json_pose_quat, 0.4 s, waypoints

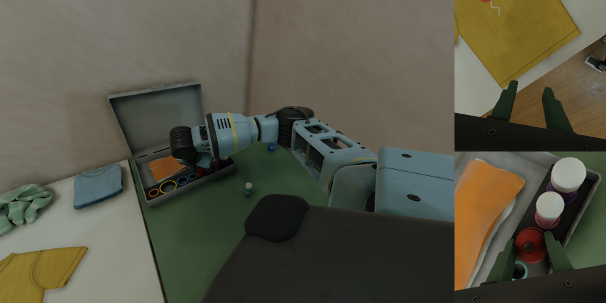R 546 -391 825, 17 -44 -88, -94 -35 -1, 41. L 424 296 947, 21 -1 -98, -92 -34 -19, 37. Base. Head -53 37. Camera 185 -69 1266, 48 -64 -60, -80 -60 0
{"right": {"position": [0.546, -0.391, 0.825], "rotation": [0.136, 0.796, -0.554, 0.202], "gripper": 0.041}, "left": {"position": [0.424, 0.296, 0.947], "rotation": [0.057, -0.812, 0.574, -0.088], "gripper": 0.037}, "base": [0.000, 0.000, 0.000], "head": [-0.926, 0.648]}

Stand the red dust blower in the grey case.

{"right": {"gripper": 0.052}, "left": {"position": [0.424, 0.296, 0.946]}, "head": [-0.925, 0.648]}
